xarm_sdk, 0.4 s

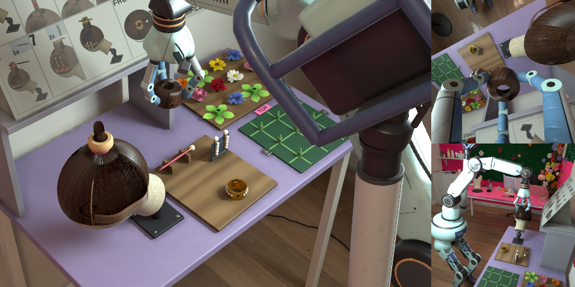R 536 132 337, 0 0 -100, 70 72 0, 54, tips 0 -35 146, 31 18 147, -30 17 147. Base. Camera -351 687 1158, 58 -45 -68, -57 -82 5
arm.set_servo_cartesian([535.6, 132.2, 336.7, 179.9, -0.3, 135.7])
arm.set_gripper_position(325)
arm.move_thumb(0.0, -34.8, 146.4)
arm.move_index(31.3, 17.8, 146.5)
arm.move_middle(-30.2, 17.3, 146.6)
base.move(0.0, 0.0, 0.0)

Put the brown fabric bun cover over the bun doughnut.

arm.set_servo_cartesian([518.9, 210.2, 393.8, 179.9, -0.6, 135.7])
arm.set_gripper_position(238)
arm.move_thumb(0.0, -29.3, 145.0)
arm.move_index(23.8, 14.4, 144.8)
arm.move_middle(-23.1, 12.8, 144.4)
base.move(0.0, -0.2, 0.0)
